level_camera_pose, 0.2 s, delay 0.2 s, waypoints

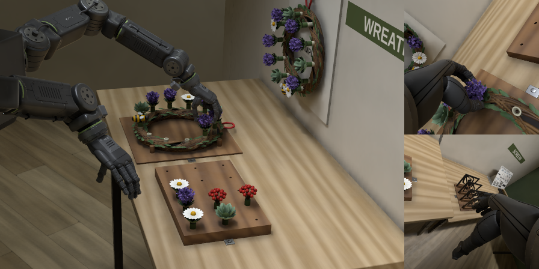R -163 750 1274, -1 100 0, 87 0 -50, 81, tips 13 -10 103, 18 89 104, 3 90 105, -11 90 102, -24 88 86. L 35 882 1917, 0 100 0, -100 0 10, 41, tips 12 -12 104, 19 -65 105, 4 -66 105, -8 -35 47, -18 -35 42. Base. Camera 957, 1 44 90, 100 -3 0
R459687568499600500587500450081t500500500i500500500m500500500r500500500l500500500 L509720729500600500400500510041t500500500i500500500m500500500r500500500l500500500 B500500500

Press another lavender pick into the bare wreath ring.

R459688568500600500587500451081 L508724729500600500400500510026t505454480i498526493m500525490l501501501 B500500499
